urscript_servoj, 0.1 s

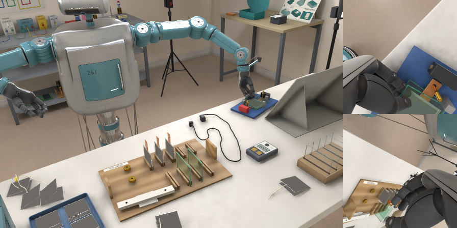R joints 74 75 -59 104 125 -63 -142, 493 -281 271, 80 42 -43, -59 70 -41, 22, tips 15 29 125, 24 65 125, 6 66 125. L joints 55 93 -84 61 124 -50 145, 333 733 44, 80 9 -59, 58 14 80, 0, tips 15 -39 124, 24 -52 126, 7 -52 126. Torso joints 389. Base. Camera 1555 -124 785, -82 27 -50, 34 94 -6
servoj([1.2974, 1.3086, -1.0283, 1.8110, 2.1863, -1.1011, -2.4842]) # right
rq_move(197) # right
set_thumb([0.015, 0.029, 0.125]) # right
set_index([0.024, 0.065, 0.125]) # right
set_middle([0.006, 0.066, 0.125]) # right
servoj([0.9546, 1.6289, -1.4661, 1.0665, 2.1556, -0.8769, 2.5260]) # left
rq_move(255) # left
set_thumb([0.015, -0.039, 0.124]) # left
set_index([0.024, -0.052, 0.126]) # left
set_middle([0.007, -0.052, 0.126]) # left
set_torso([0.389])
set_base([0.000, 0.000, 0.0000])

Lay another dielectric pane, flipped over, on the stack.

servoj([1.2979, 1.3076, -1.0284, 1.8101, 2.1858, -1.1018, -2.4836]) # right
set_thumb([0.015, 0.029, 0.124]) # right
servoj([0.9651, 1.6043, -1.4388, 1.0384, 2.0934, -0.9346, 2.5627]) # left
rq_move(254) # left
set_thumb([0.015, -0.038, 0.124]) # left
set_index([0.024, -0.053, 0.126]) # left
set_middle([0.008, -0.053, 0.125]) # left
